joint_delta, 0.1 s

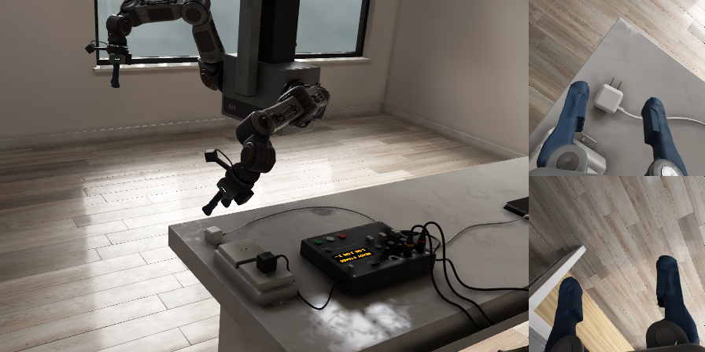R joints 154 -13 -52 101 -61 -50 -143, 372 -330 237, 12 3 -99, -47 -88 -9, 72. L joints 107 35 38 34 52 -76 30, 508 359 98, 13 -56 -82, -98 -18 -3, 52. Torso joints 505. Base. Camera 1284 1260 645, -67 -65 -37, -72 69 7

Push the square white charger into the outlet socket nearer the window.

R500501500500500500500500 L468443399431370382540500
